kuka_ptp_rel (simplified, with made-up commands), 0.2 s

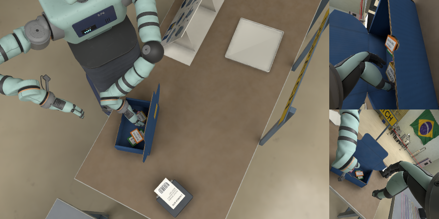R joints 80 103 -55 129 119 -55 25, 428 -241 1114, 11 9 -99, 76 64 14, 50, tips 13 8 104, 17 70 105, 4 71 105. L joints 98 6 -105 77 95 -109 131, 480 -21 827, -5 47 -88, -99 -11 0, 58, tips 13 -3 105, 18 -74 105, 3 -74 105. Torso joints 240. Base. Camera 988 -50 2422, -29 9 -95, 47 88 -6

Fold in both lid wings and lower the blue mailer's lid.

R: GRIP(49.9)
L: PTP_REL {A1 3.53, A2 2.18, A3 1.52, A4 3.42, A5 3.66, A6 -2.11, A7 0.76}
L: GRIP(62.6)
L: SET_thumb({thumb_x -0.1, thumb_y 1.7, thumb_z -0.2})
L: SET_index({index_x 0.0, index_y -1.1, index_z 0.1})
L: SET_middle({middle_x 0.0, middle_y -2.0, middle_z 0.0})
